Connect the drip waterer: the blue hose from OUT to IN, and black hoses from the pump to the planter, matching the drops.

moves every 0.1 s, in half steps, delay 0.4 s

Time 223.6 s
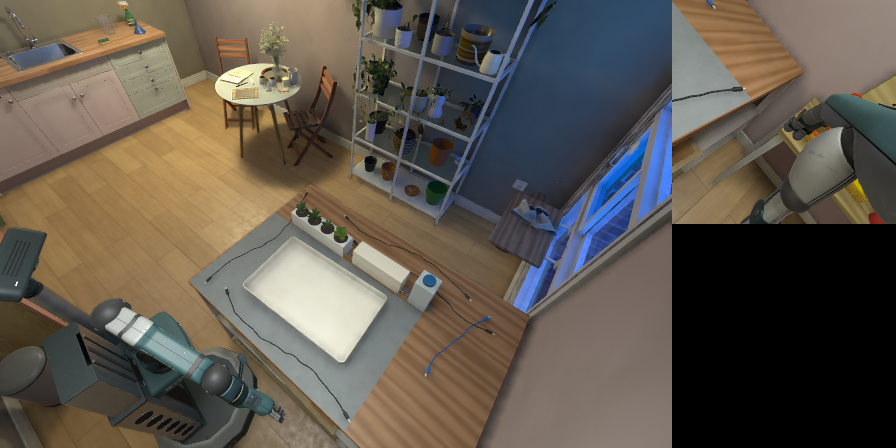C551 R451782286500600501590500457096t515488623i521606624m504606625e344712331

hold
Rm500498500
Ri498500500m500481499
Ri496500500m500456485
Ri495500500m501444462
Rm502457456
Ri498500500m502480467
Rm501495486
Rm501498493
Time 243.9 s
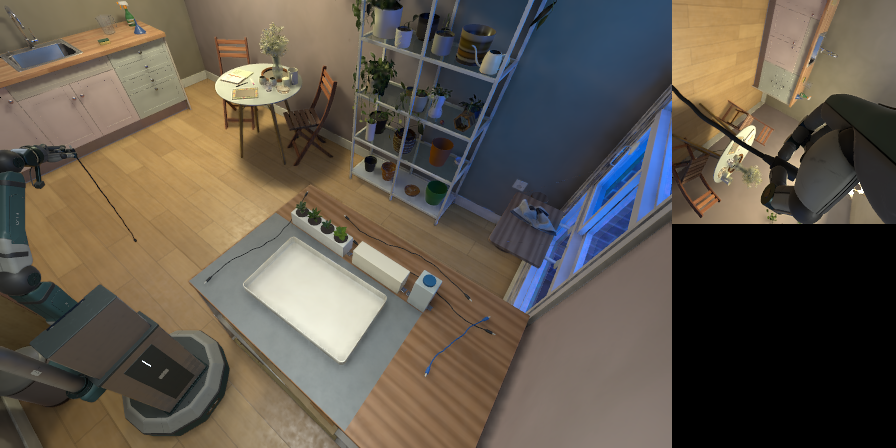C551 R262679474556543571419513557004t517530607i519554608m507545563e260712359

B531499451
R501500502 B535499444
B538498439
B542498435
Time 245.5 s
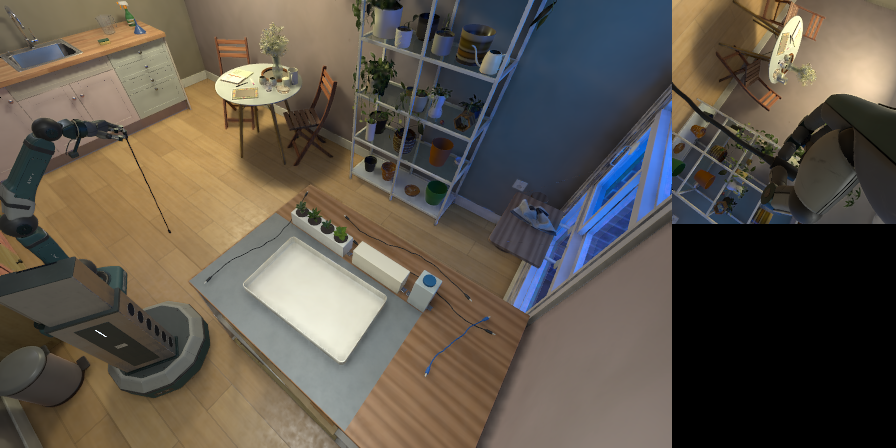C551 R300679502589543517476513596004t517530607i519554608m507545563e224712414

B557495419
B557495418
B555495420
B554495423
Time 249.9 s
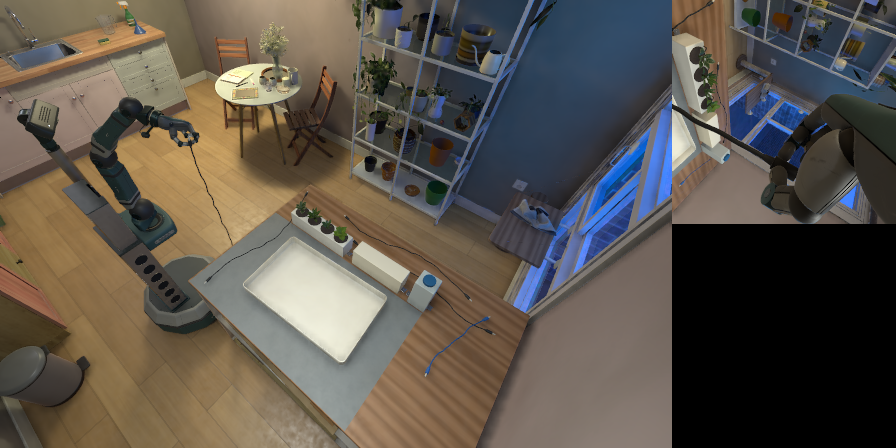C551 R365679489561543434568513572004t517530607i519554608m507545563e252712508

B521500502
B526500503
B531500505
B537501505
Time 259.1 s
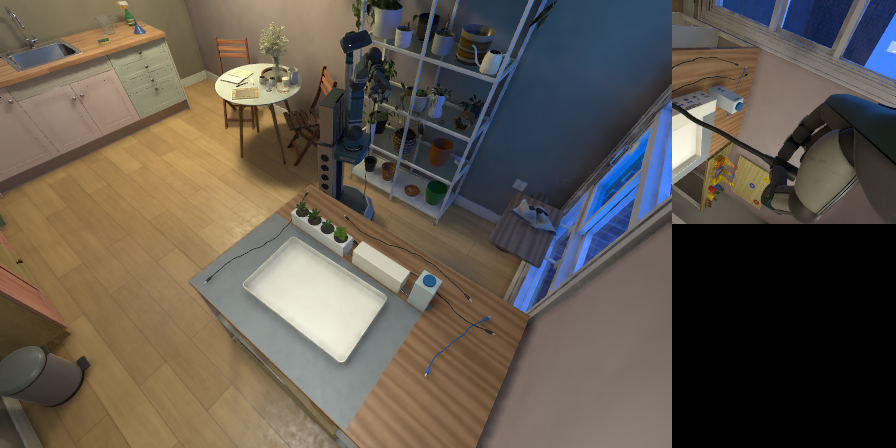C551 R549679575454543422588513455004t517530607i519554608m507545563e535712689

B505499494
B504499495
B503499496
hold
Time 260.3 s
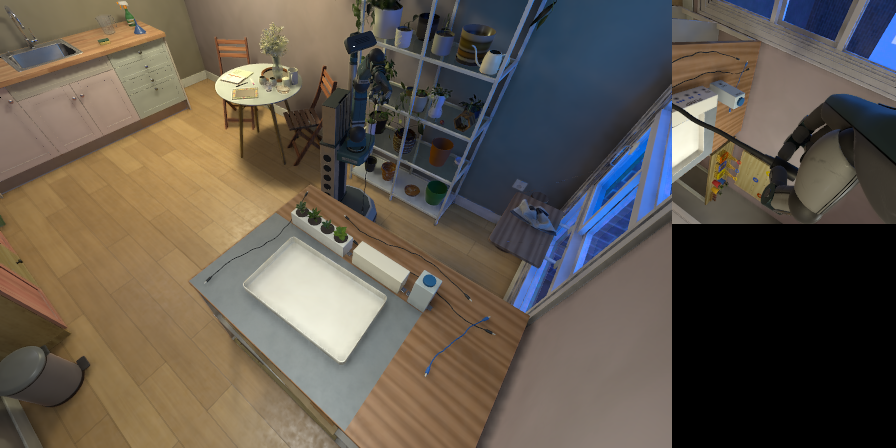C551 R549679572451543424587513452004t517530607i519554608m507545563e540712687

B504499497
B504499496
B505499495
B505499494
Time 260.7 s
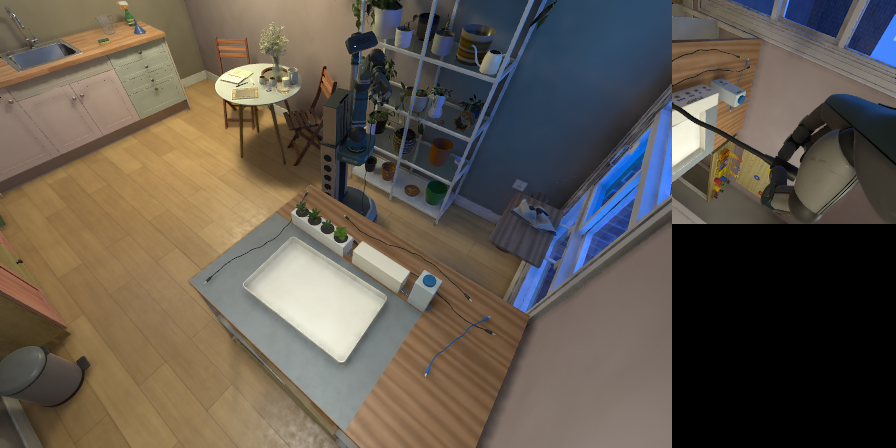C551 R549679571450543425586513451004t517530607i519554608m507545563e541712686

B505499495
B505499495
B505499495
B505499495
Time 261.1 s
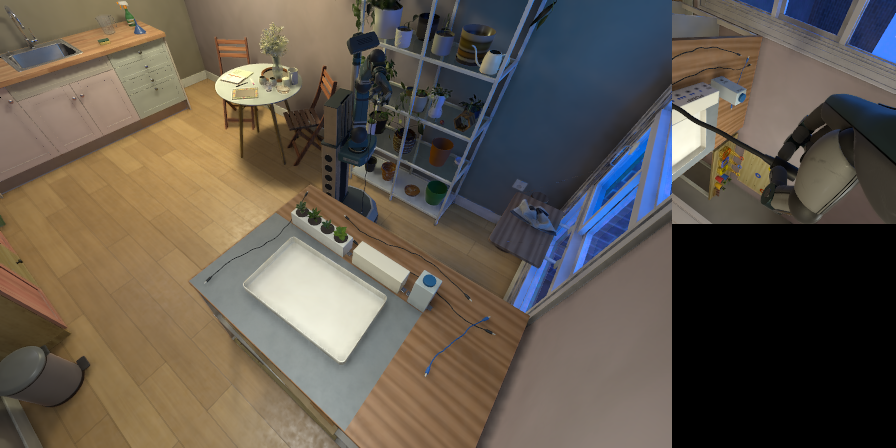C551 R548679570449543425585513449004t517530607i519554608m507545563e542712685

B504499495
B504499496
B503499496
B502499497
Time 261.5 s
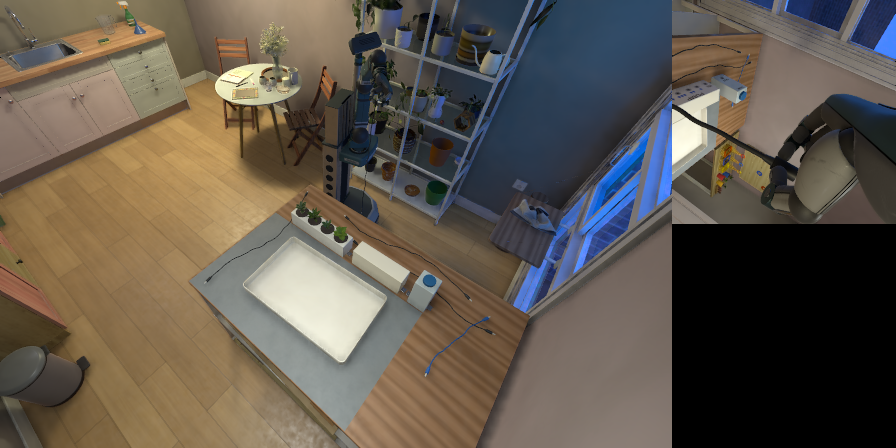C551 R549679569448543426584513448004t517530607i519554608m507545563e544712684

B501499497
B501499497
hold
hold
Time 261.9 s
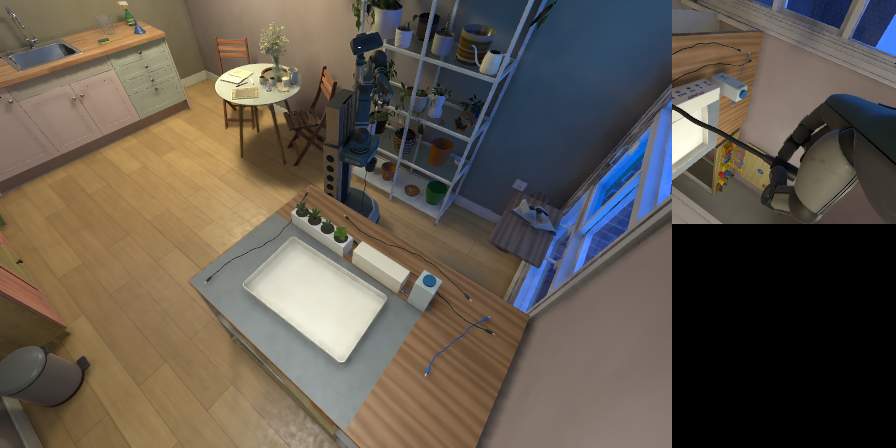C551 R549679568447543427584513447004t517530607i519554608m507545563e546712683

hold
B500500500
hold
hold
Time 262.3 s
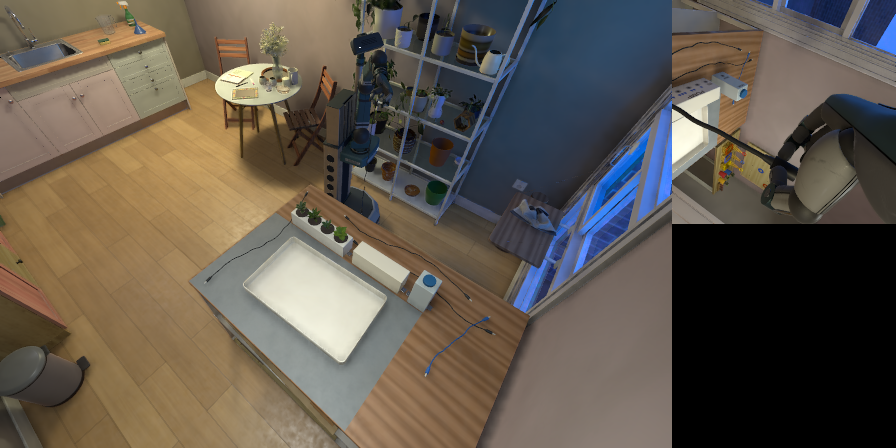C551 R549679567447543427584513447004t517530607i519554608m507545563e546712682

hold
hold
hold
hold
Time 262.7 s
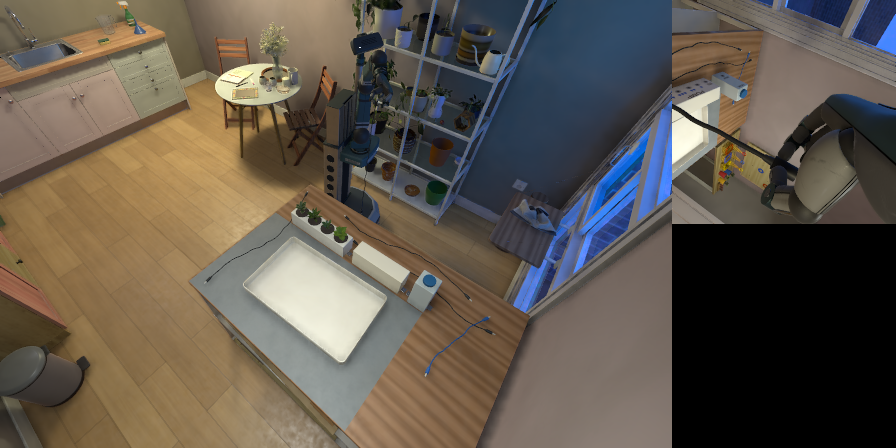C551 R549679568447543427584513447004t517530607i519554608m507545563e546712682

hold
hold
hold
hold
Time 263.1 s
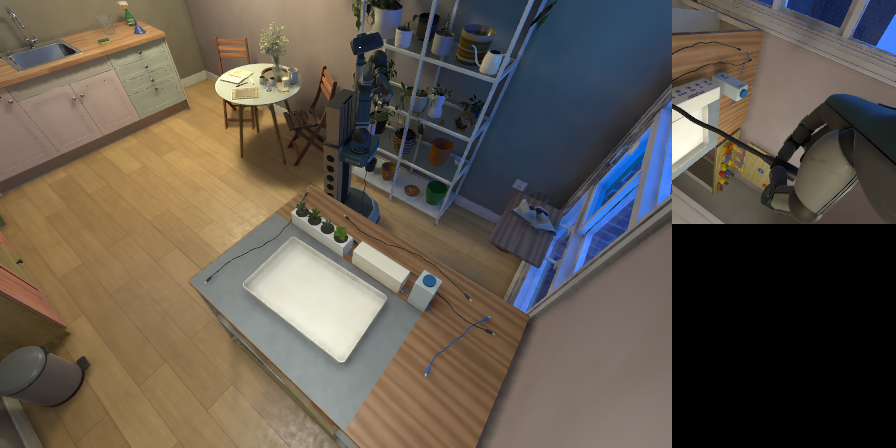C551 R549679568447543427584513447004t517530607i519554608m507545563e546712682

R500498500
R500492500e500492500
R500482500e500480500
R500472500e501470502
R500462500e500462500
R500454500e501458496
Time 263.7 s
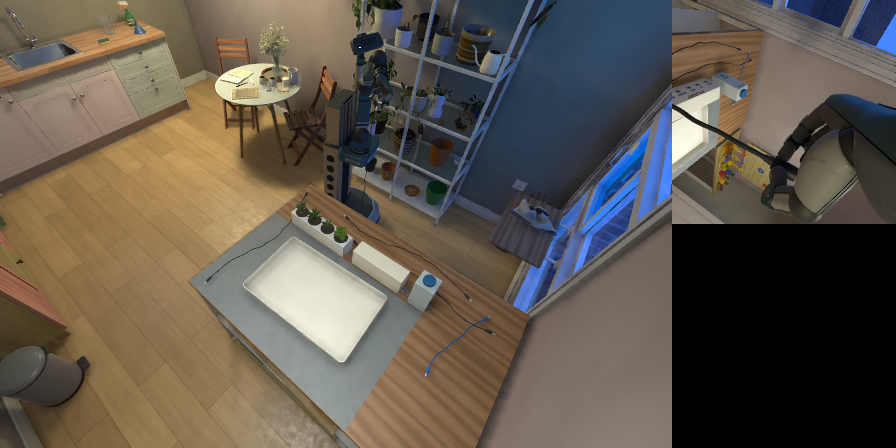C551 R548679568447543427584513447004t517530607i519554608m507545563e546712682

R500446500e500458487
R500450500e502458491
R500458500e500458500
R500458500e501458502
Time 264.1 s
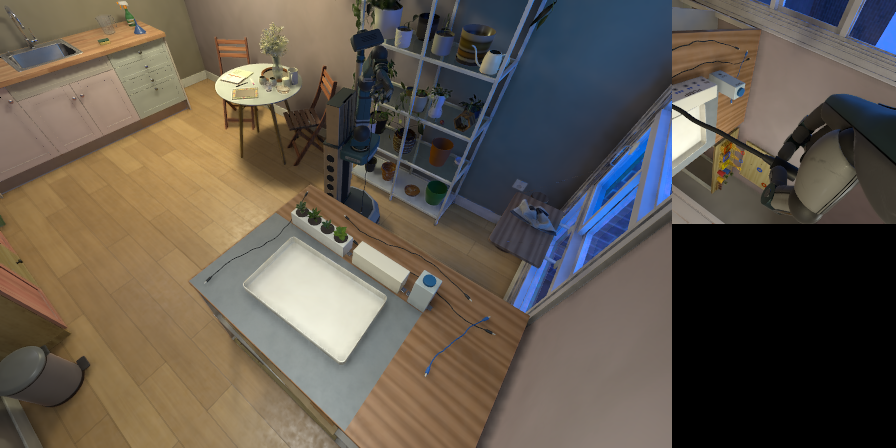C551 R548673568447543427584513447004t517530607i519554608m507545563e546706682

R500458500e500458500
R500460500e501458502
R500458500e501458502
R501456502e500458500
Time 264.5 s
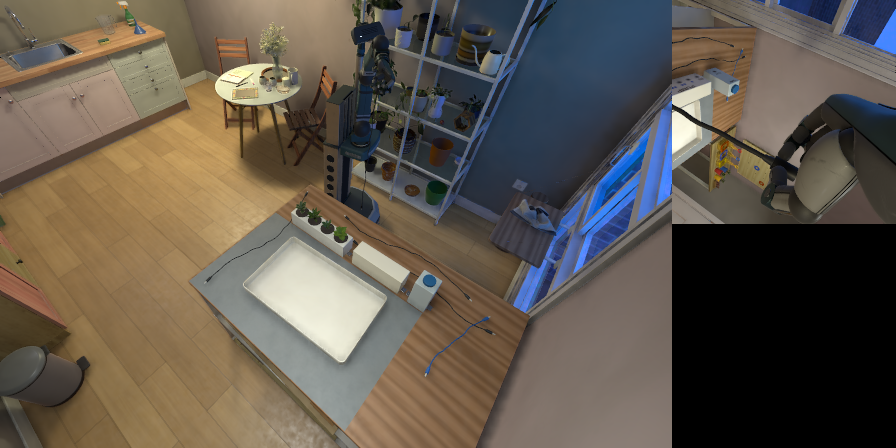C551 R548662567447543427584513447004t517530607i519554608m507545563e546697681

R500458500e500458500
R500458500e500458500
R500460500e501458502
R500460500e501458502
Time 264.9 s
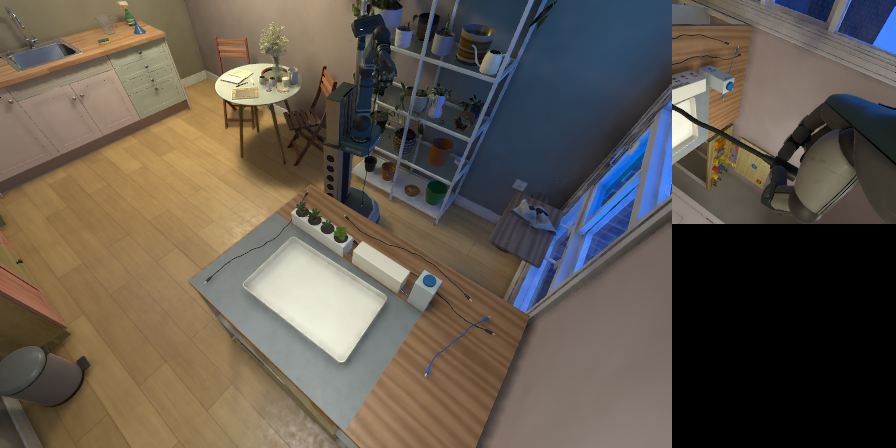C551 R548653568447543427584513447004t517530607i519554608m507545563e546688681

R500458500e500458500
R500458500e500458500
R500456500e499458498
R500458500e501458502
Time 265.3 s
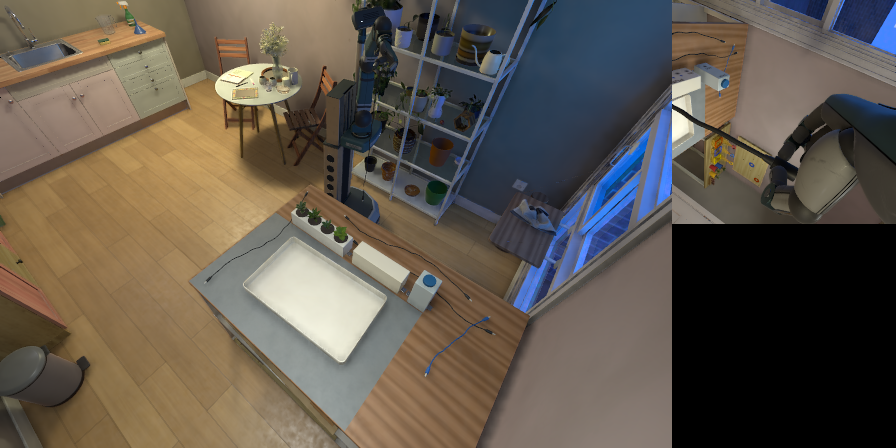C551 R548644568447543427584513447004t517530607i519554608m507545563e546679681

R500460500e501458502
R500460500e501458502
R500458500e500458500
R500462500e499458504
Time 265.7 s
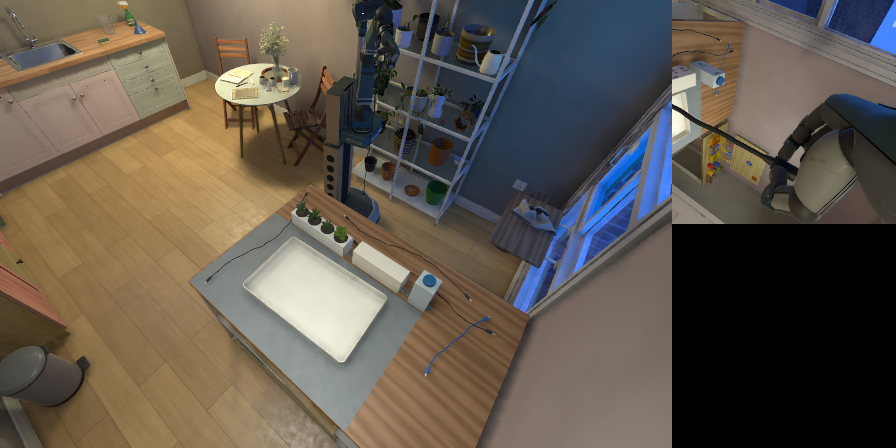C551 R548635568447543427584513447004t517530607i519554608m507545563e546670681

R500470500e500458513
R500480500e499472511
hold
hold
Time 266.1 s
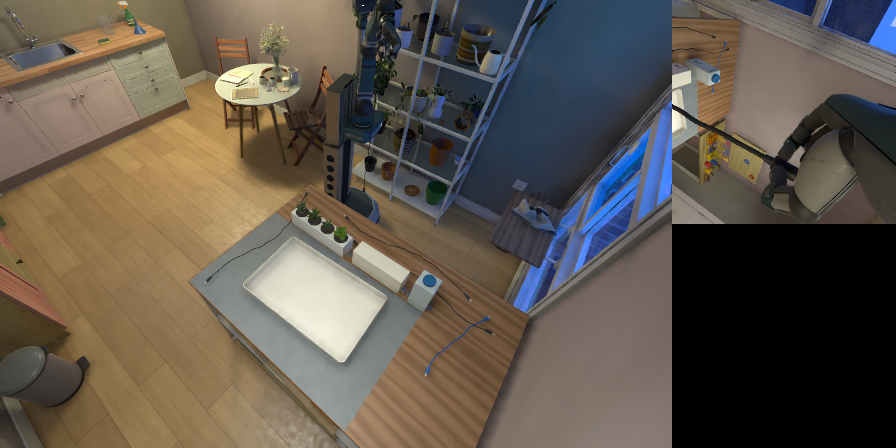C551 R548626568447543427584513447004t517530607i519554608m507545563e546661681

hold
hold
hold
hold
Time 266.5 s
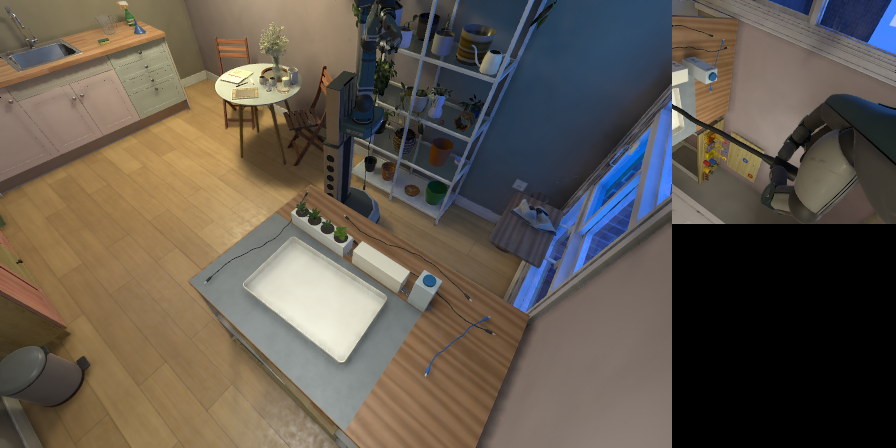C551 R548622568447543427584513447004t517530607i519554608m507545563e546655683

hold
B505500499
B514500497
B526500496
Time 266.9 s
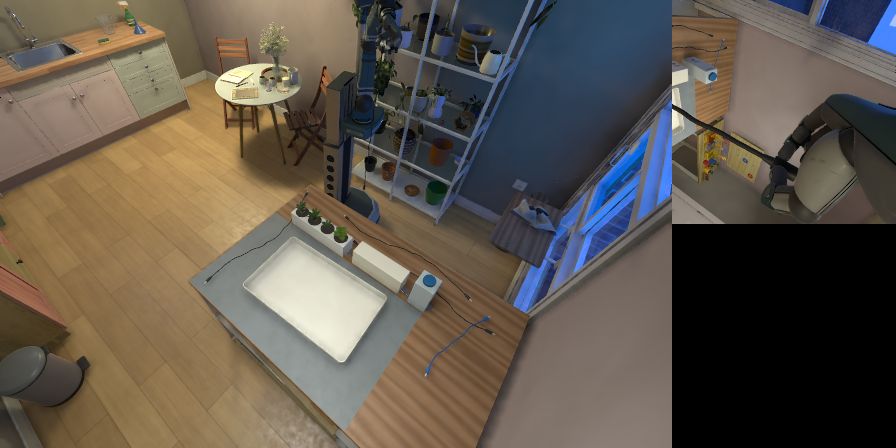C551 R548622568447543427584513447004t517530607i519554608m507545563e546655682

B536500495
B545500494
B553500491
B560500489
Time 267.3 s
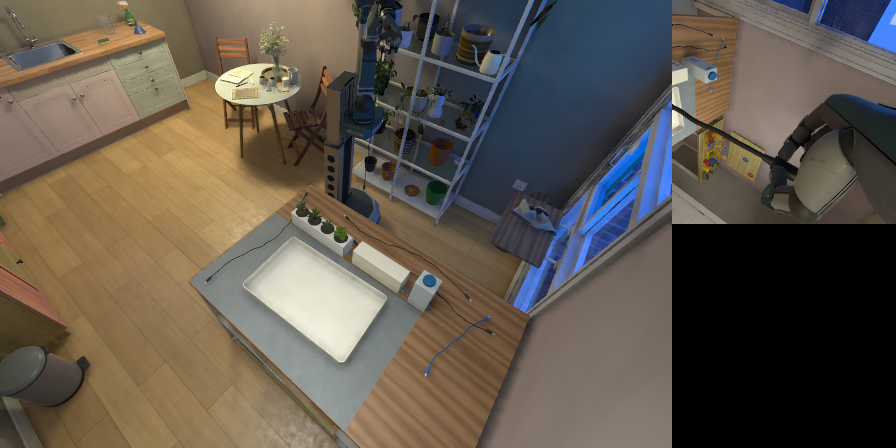C551 R549622567446543427583512446004t517530607i519554608m507545563e548655681

B565500487
B567499486
B568499485
B567499486
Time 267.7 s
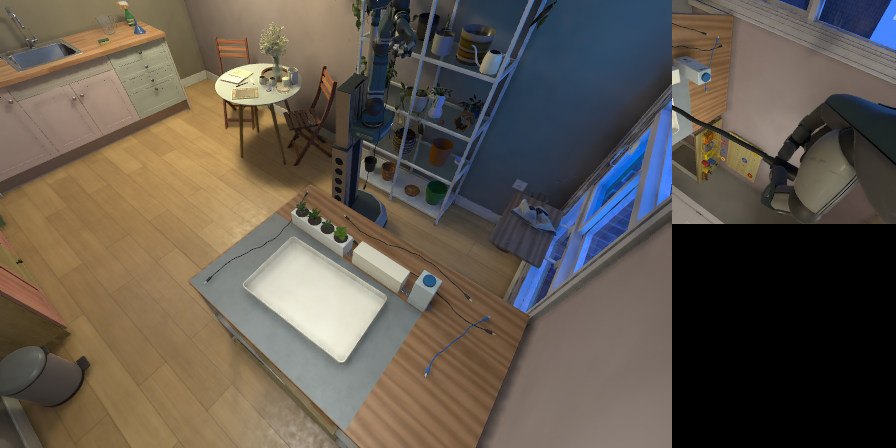C551 R562622558445543429582513444004t517530607i519554608m507545563e564655672

B564500487
B560500488
B553500488
B546500489
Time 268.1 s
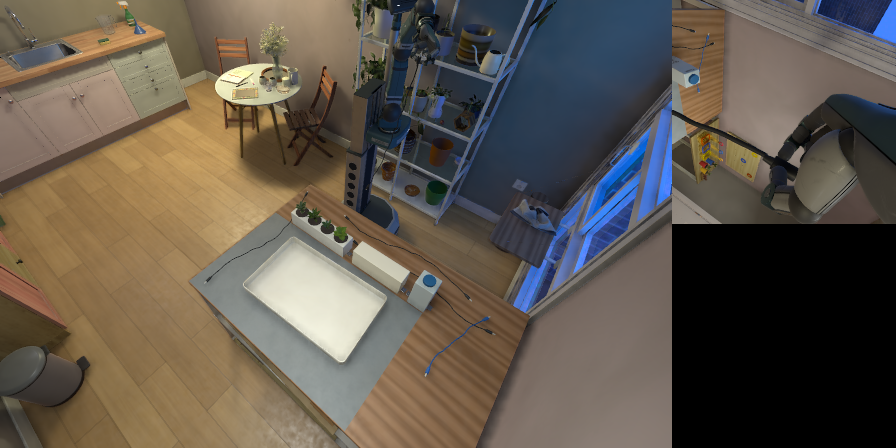C551 R583622543442543431579513441004t517530607i519554608m507545563e589655657

B536500491
B526500494
R497498503 B515500496
B506500497
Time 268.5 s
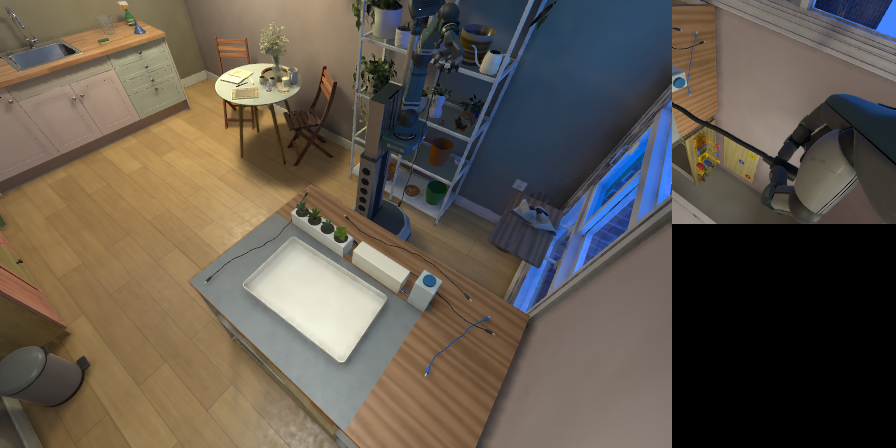C551 R601622529439543433577513438004t517530607i519554608m507545563e610655643

B505500491
B511500481
B519499470
R507502494 B525499460
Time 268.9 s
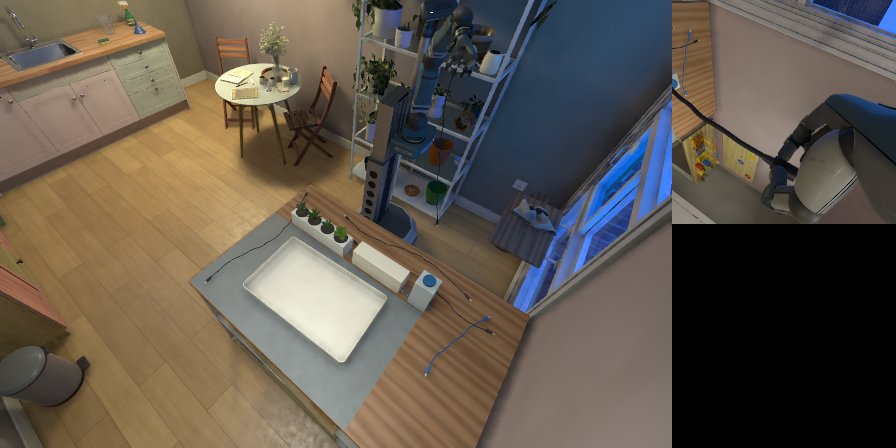C551 R608622522438543434576513437004t517530607i519554608m507545563e620655636

B531499452
R496500501 B536498444
B541498436
B545497430
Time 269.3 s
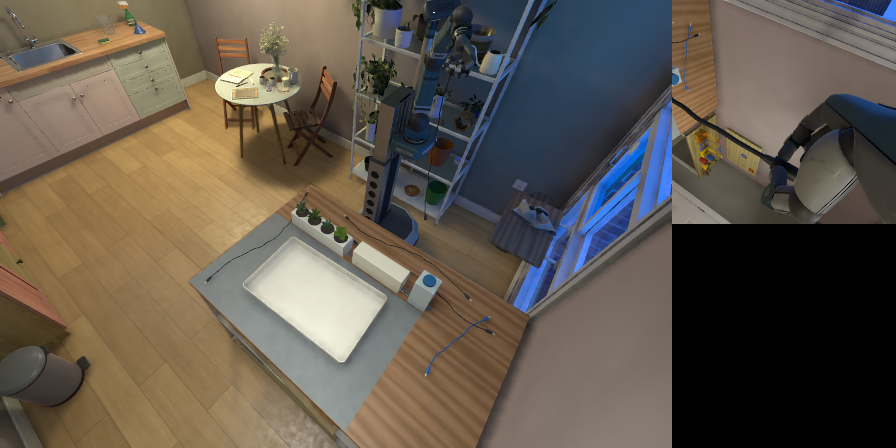C551 R605622520435543438573513433004t517530607i519554608m507545563e623655633

B548497426
R498500499 B550496421
B552496420
R498500499 B552496420
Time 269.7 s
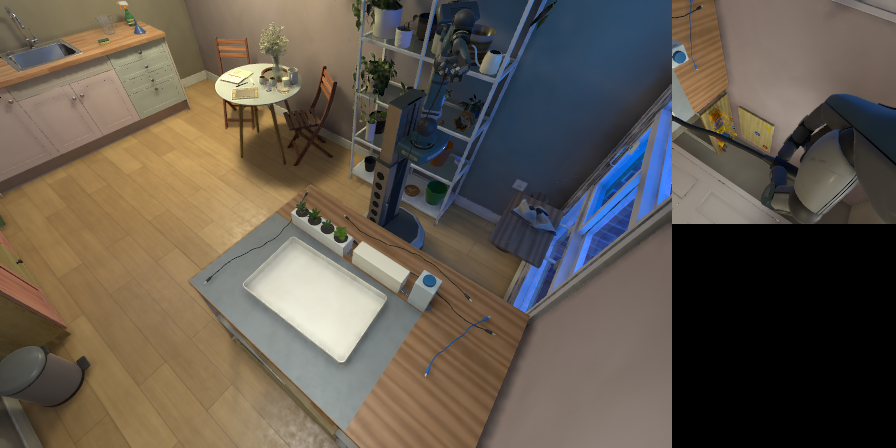C551 R596622513425543449561513422004t517530607i519554608m507545563e633655621

B551496422
B549496424
B547497428
B543497434
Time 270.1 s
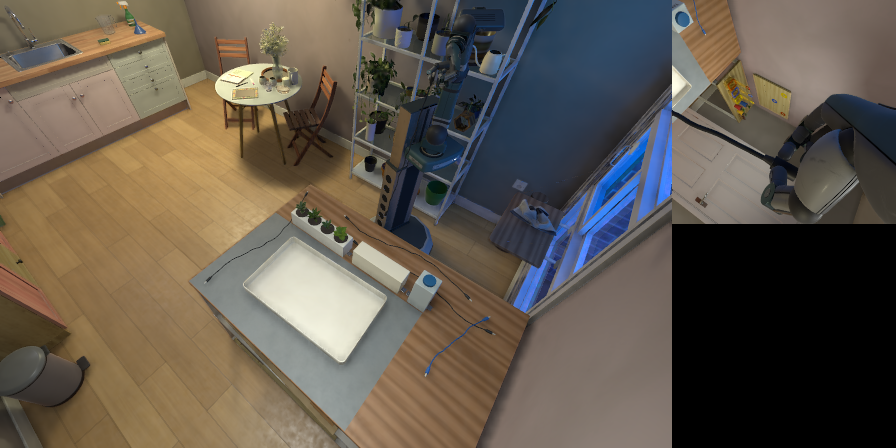C551 R582622505416543468541513410004t517530607i519554608m507545563e643655602

R500500500 B539497439
B534498447
B528498457
B521499467
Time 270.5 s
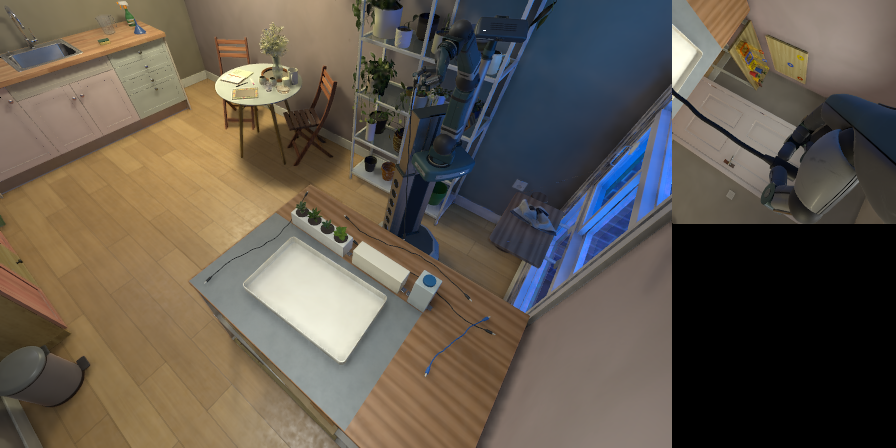C551 R567622500411543488519513403004t517530607i519554608m507545563e649655581

B515499477
R501498504 B509499487
R502498501
hold
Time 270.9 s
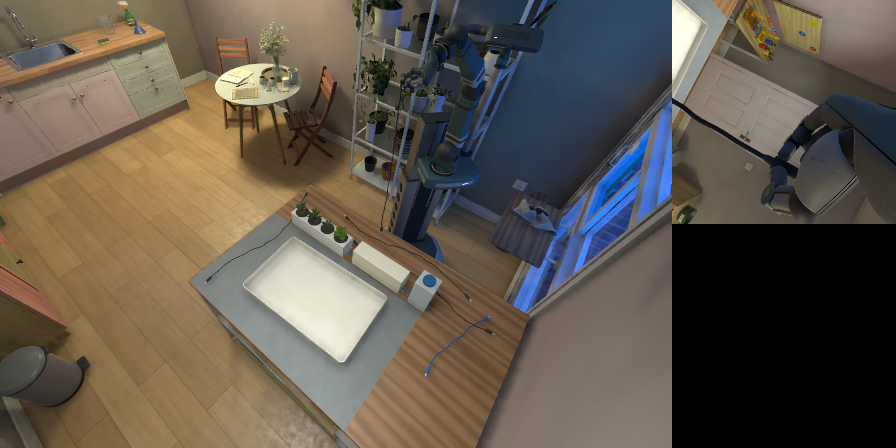C551 R556622499410543503503513401004t517530607i519554608m507545563e649655566

R501500502
hold
hold
hold
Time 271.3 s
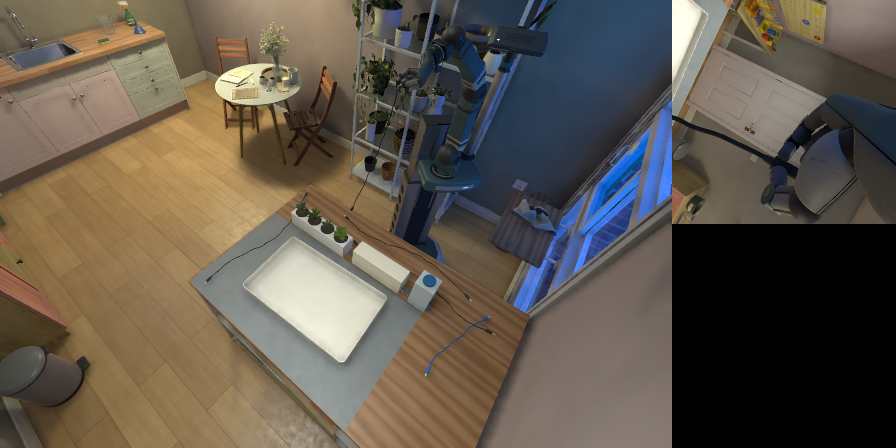C551 R553622498410543507499513401004t517530607i519554608m507545563e649655561

hold
hold
hold
hold
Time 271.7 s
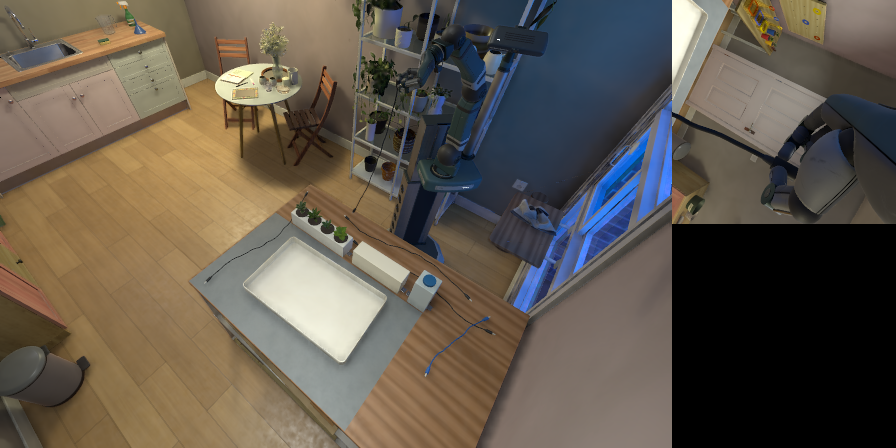C551 R553622499410543507499513401004t517530607i519554608m507545563e649655562

hold
hold
hold
hold
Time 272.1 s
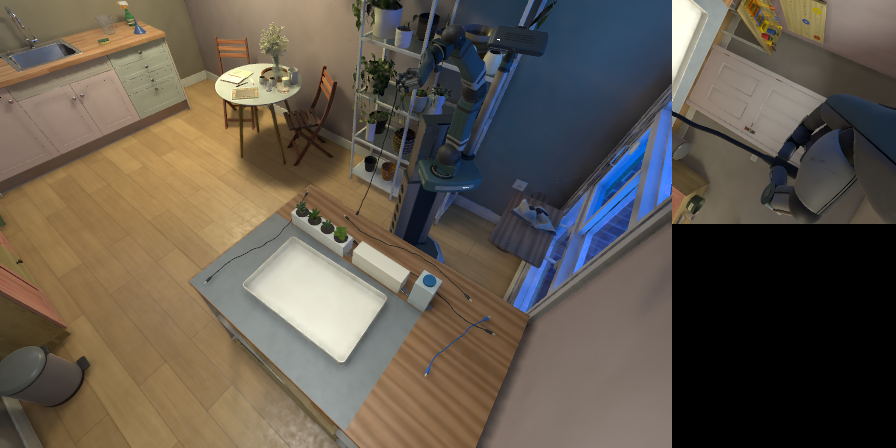C551 R553622499410543507499513401004t517530607i519554608m507545563e649655562

hold
hold
hold
hold
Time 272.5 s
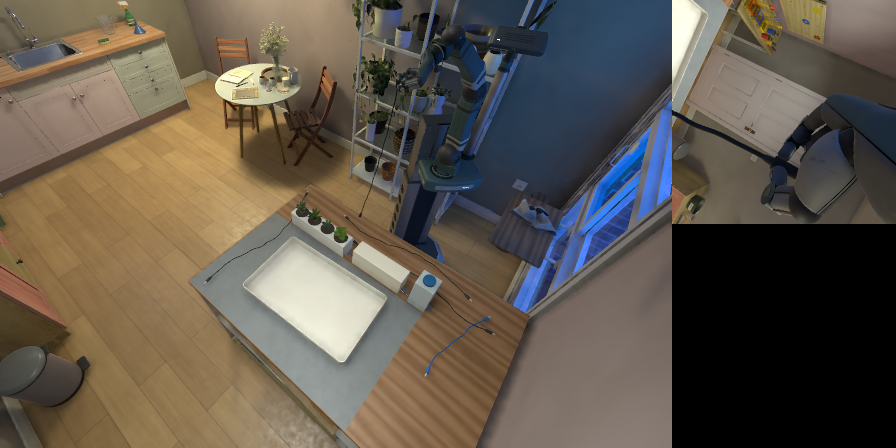C551 R553622499410543507499513401004t517530607i519554608m507545563e649655562

hold
hold
hold
hold
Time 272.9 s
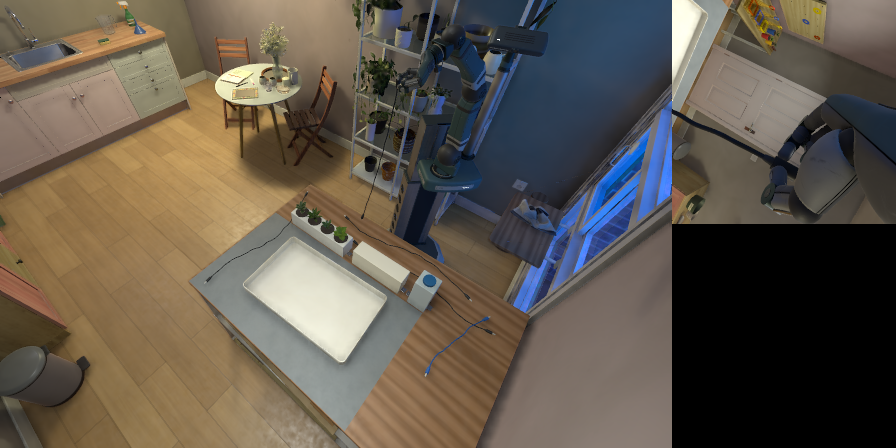C551 R553622499410543507499513401004t517530607i519554608m507545563e649655562

hold
R484502511499504502500
R466504525499510502500
R445504540497516505500
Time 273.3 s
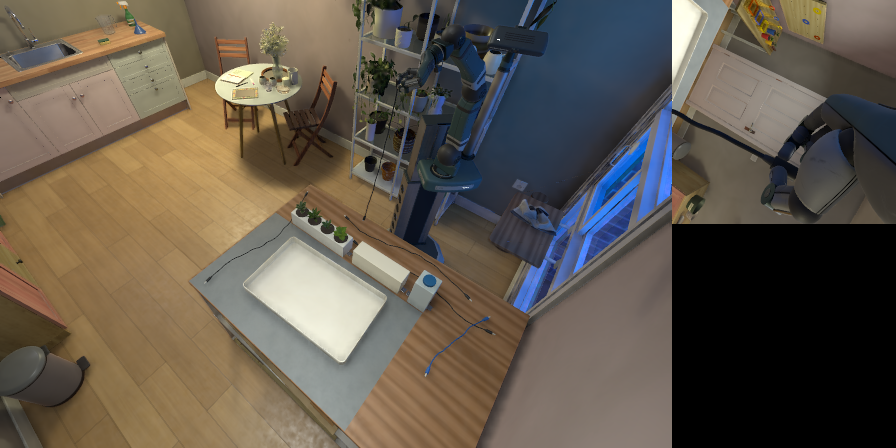C551 R553622499410543507499513401004t517530607i519554608m507545563e649655562

R427506549495520506500
R419508556496522507500i501494496
R417508558497522509500t499502498i502493495
R418508560497520509500t499503498i502492495
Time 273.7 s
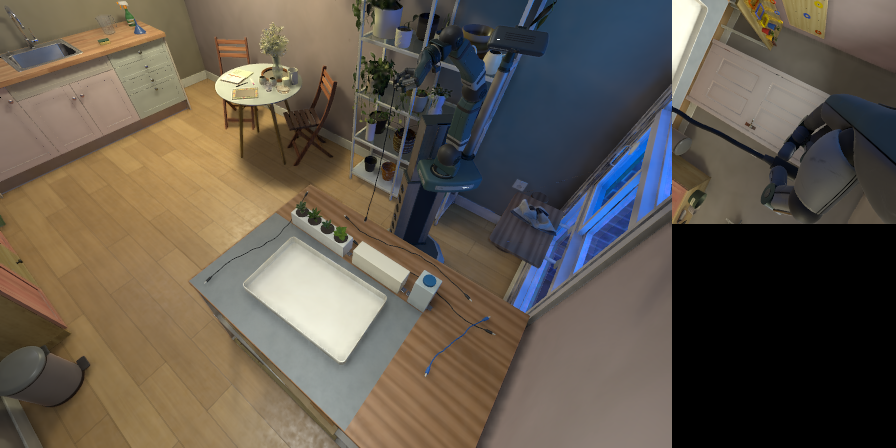C551 R550622501410542509495512401004t517530607i519554608m507545563e649655561

R416508561497520509500t499504498
R416508561497520509500t500505497i501491494
R416508561497518509500t500506497i500490494
R417508563497518509500
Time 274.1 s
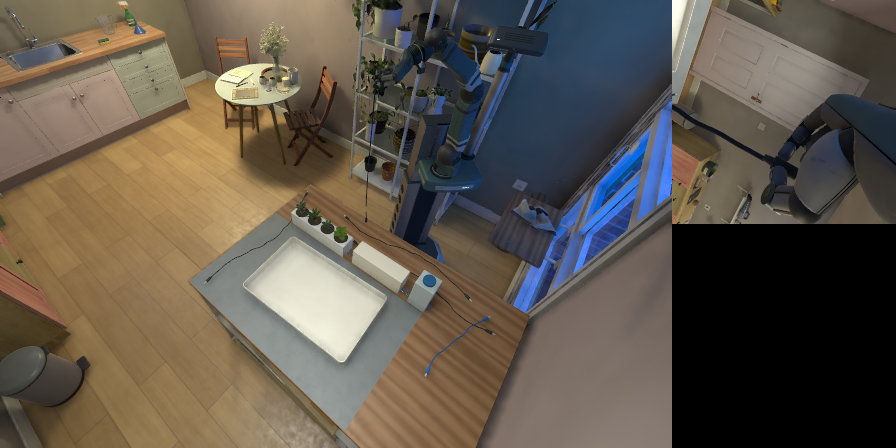C551 R534624512410538521480508402004t517530607i519554608m507545563e646655560

R417508563498518509500i500490493
R416508561499516511500
R416508561499514511500
R418508560499514511500
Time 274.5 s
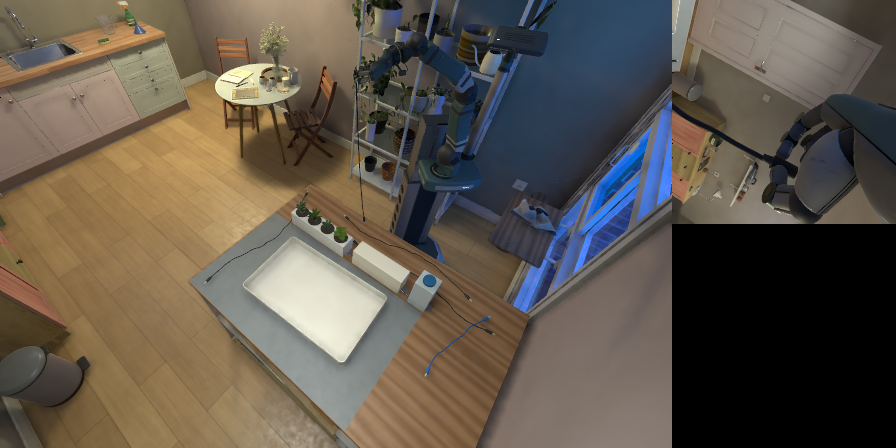C551 R516625525412534533466504406003t517531607i521554609m507545563e639656558

R418508560498514509500
R418508560498514509500
R423508557498512509500
R444514542500508506500
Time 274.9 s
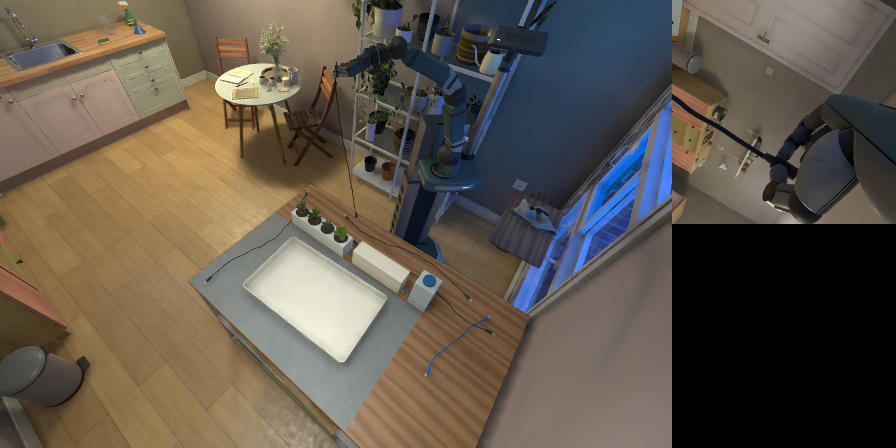C551 R499627538414529543456500410002t517532608i519555609m507545563e627658557

R469520522
R507528489499498498500
R539536463499494490500
R560542449500490485500
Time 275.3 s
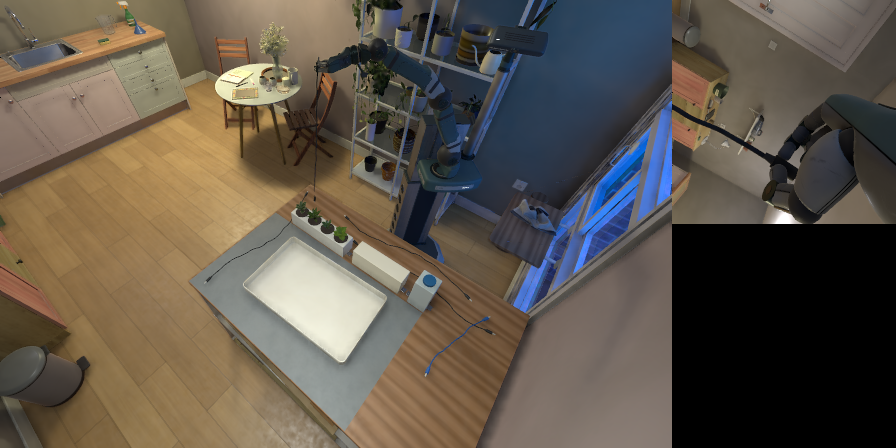C551 R481629550417524550447496415002t517532608i519555609m507545563e612663557

R564546443500490485500
R564550441499488484500
R565550439499488484500
R565550439499488484500
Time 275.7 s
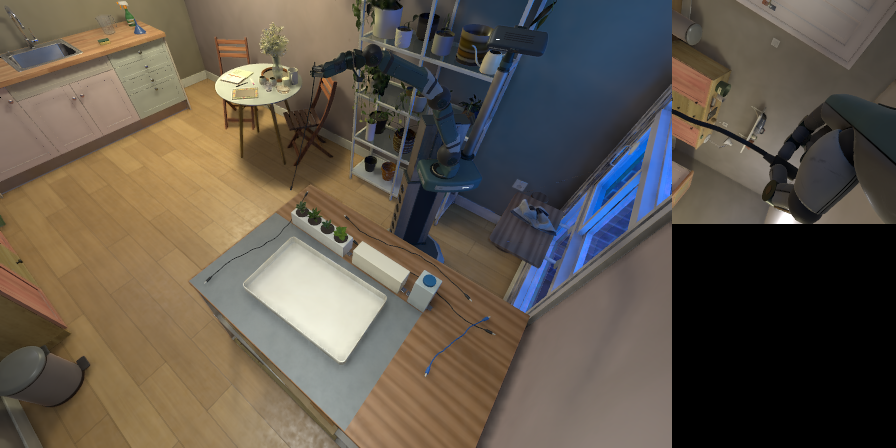C551 R481635549417526550448497415002t518532608i519555609m507545563e615662557

R564554441499488484500
R562560444497488484500
R564566443496490487500
R564568443496490487500
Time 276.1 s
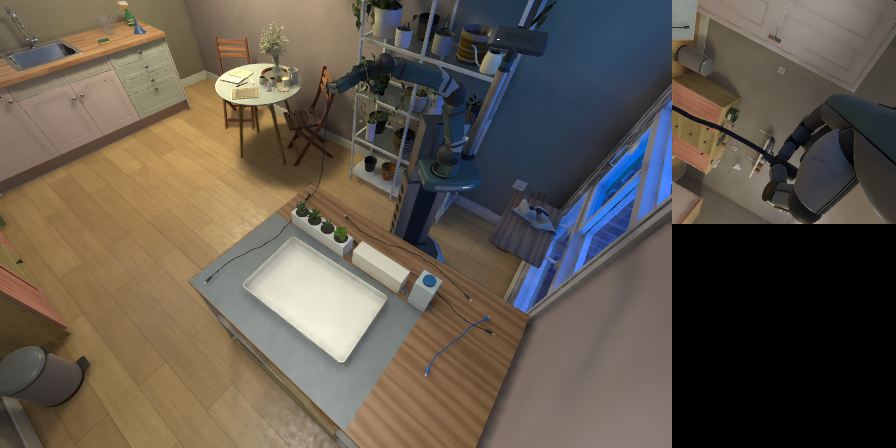C551 R494646537417535543455502411002t518532608i519555609m507545563e630657557

R564570443496488487500
R562570444496488487500
R562570444495488485500
R564568443497488484500
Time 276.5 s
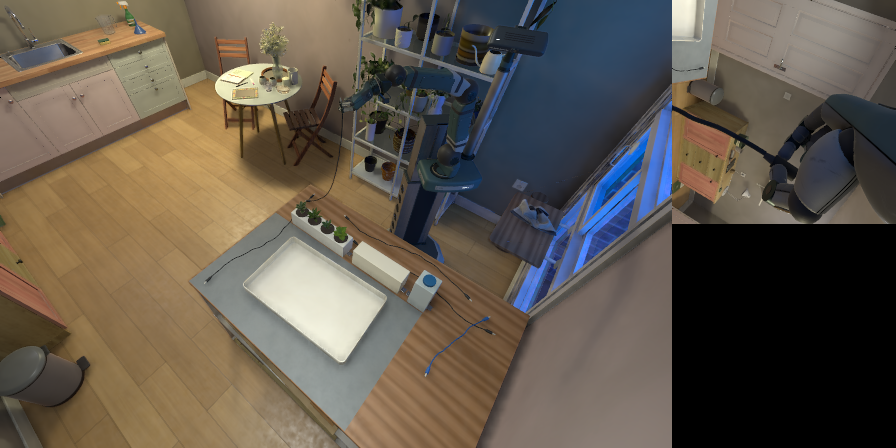C551 R508659525417544536463505407002t518532608i519555609m507545563e642655559

R564568443498488486500
R562570444498488486500
R564568443498488486500
R564568443500486485500
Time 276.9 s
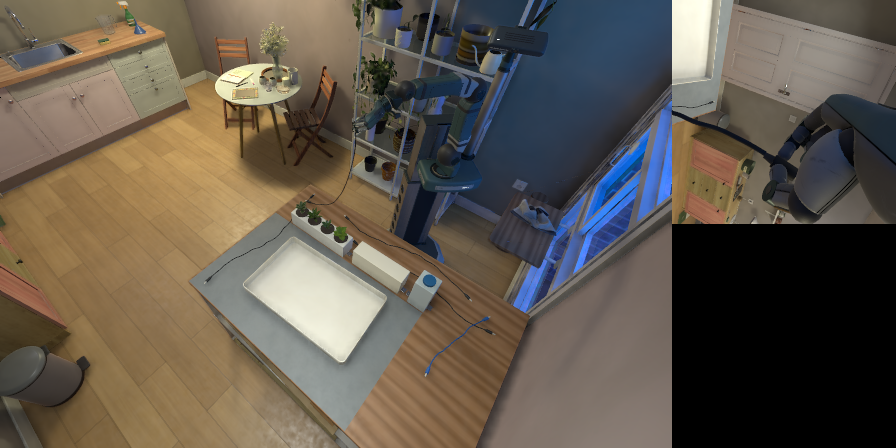C551 R522674513419552528471506404002t518532608i519555609m507545563e650655562

R564570443500486485500
R564570441500486485500
R564570441500486485500t498503496m500501499
R566570442500486487500
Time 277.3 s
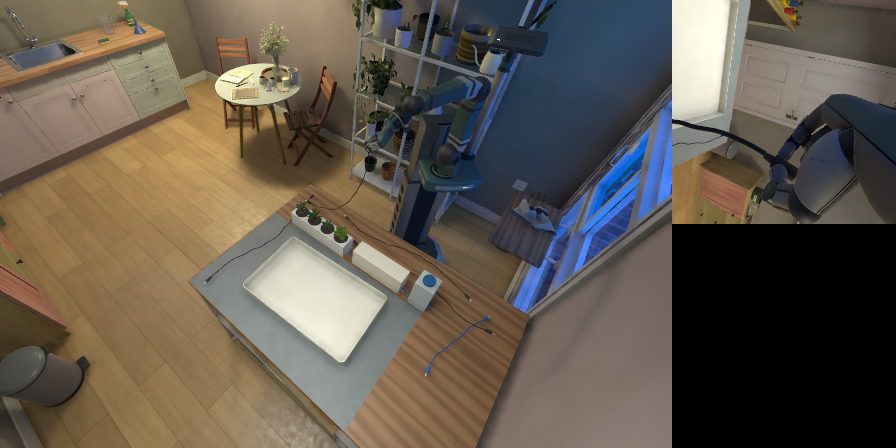C551 R535689502423560520480507402002t518532608i519555609m507545563e655655565

R566570442500486487500
R565572445500488487500
R564574447500488487500
R564576449500488487500
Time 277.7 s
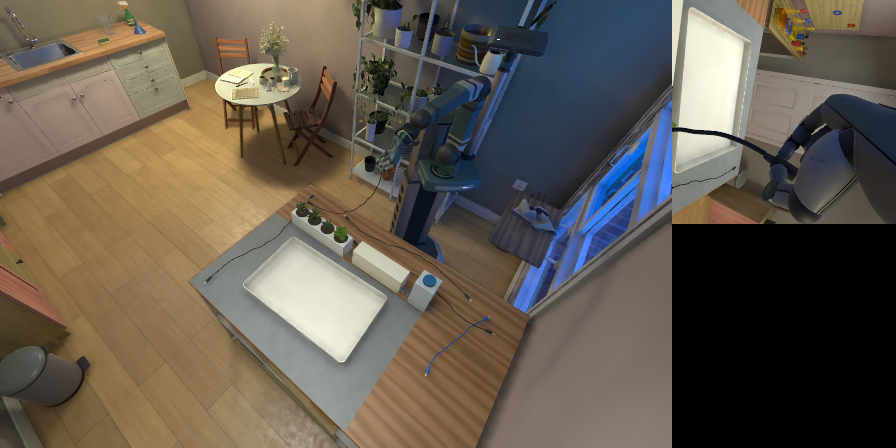C551 R548705490427568513491509401002t517532608i519555609m507545563e656655566

R564576449498490488500
R564576449498490488500
R564576449500490487500
R565578451500490487500
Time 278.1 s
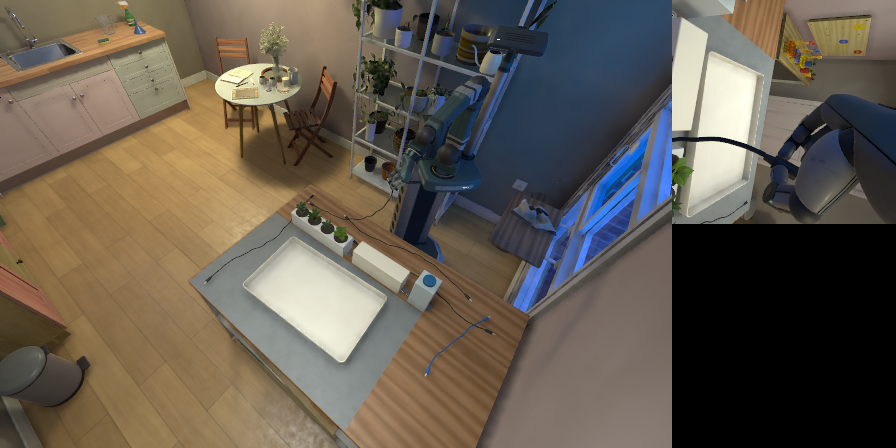C551 R562720479433574506501509400003t517532607i519555609m507546562e654655566

R565578451500490487500
R565578451501490489500
R565578451501490489500
R565576451501492489500
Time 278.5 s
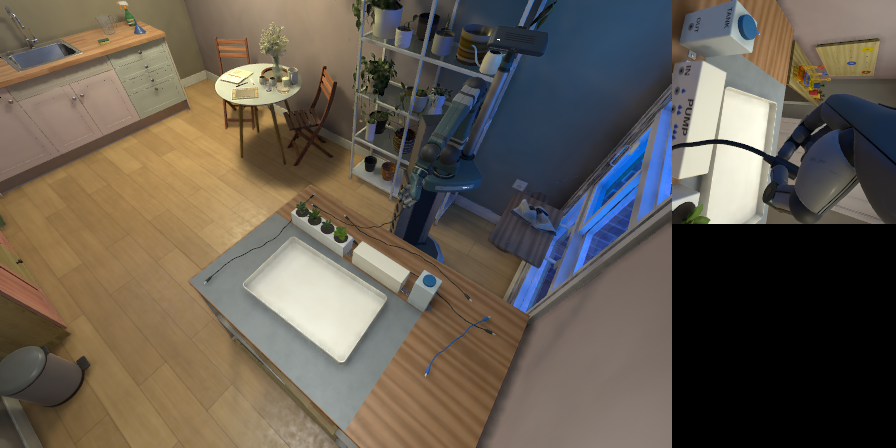C551 R575737469439579502509509401003t517532607i519555609m507546562e649655561

R565576451501492489500
R565576451501492489500
R561572454502492491500
R550558464502494491500
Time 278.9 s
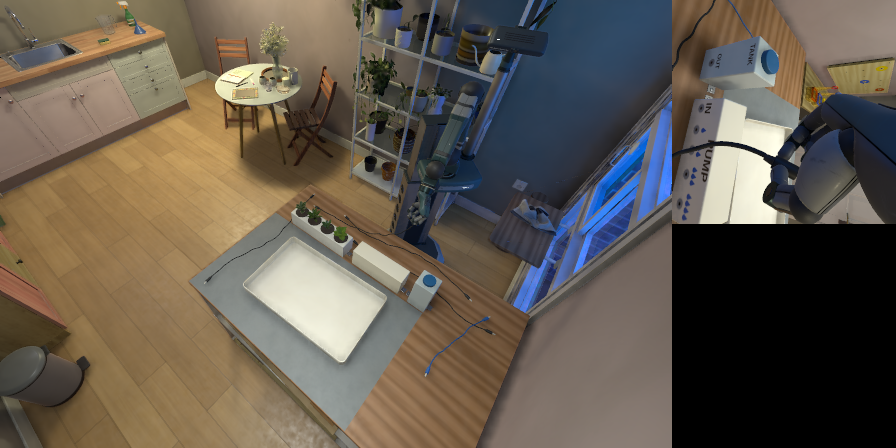C551 R588754459446584499517509402003t517532607i519555609m507546562e644656551

R538542474500496494500
R523522485t499502498i502490493
Rt499500499i501493495
R504500499t500499499i501494496
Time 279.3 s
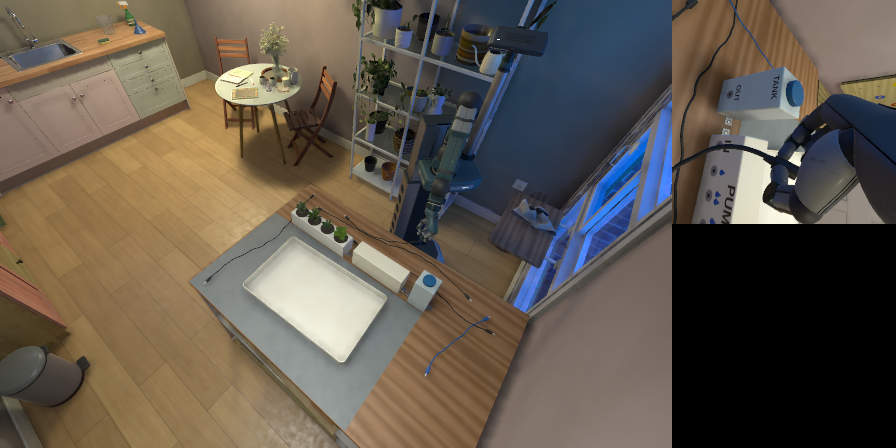C551 R600770450452588497523509403003t517532607i519555609m507546562e639659537

Ri500494496m500499501
hold
R500500500502500499500
hold
